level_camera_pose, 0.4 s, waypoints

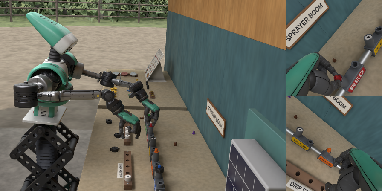R -33 605 1410, 0 100 1, 100 0 6, 29, tips 15 16 124, 15 77 125, 6 43 74, -10 40 66, -21 39 59. L 75 674 1758, 1 100 -7, -92 4 38, 2, tips 15 -35 125, 16 -58 126, 7 -45 64, -10 -42 57, -22 -41 52. Base. Camera 1632, 1 28 96, 100 -4 0
R492651603500600501600500506029t500500500i500500500m500500500r500500500l500500500 L519669689501600493408504538002t500500500i500500500m500500500r500500500l500500500 B500500500

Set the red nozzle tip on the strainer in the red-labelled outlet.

R488649619500600501599500517029t500499500 L519668689501600492408504538005t500502500i500497501r500501500l501501501
